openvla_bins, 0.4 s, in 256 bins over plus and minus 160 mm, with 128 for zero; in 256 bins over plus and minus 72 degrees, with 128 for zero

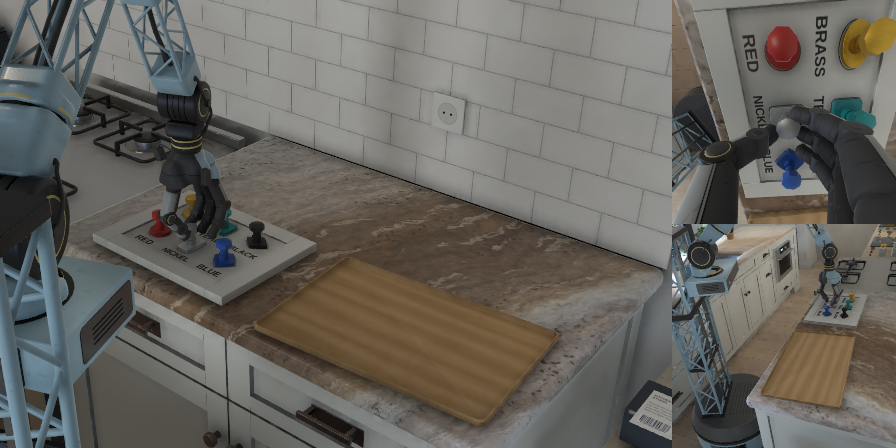R -294 8 1946, -2 88 48, 72 -32 62, 21, tips 0 -18 174, 30 16 174, 0 26 177, -30 28 178. Camera 1913, 2 -88 -47

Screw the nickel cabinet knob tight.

121 127 129 126 200 166 10 128 128 128 128 128 128 128 128 128 128 128 128
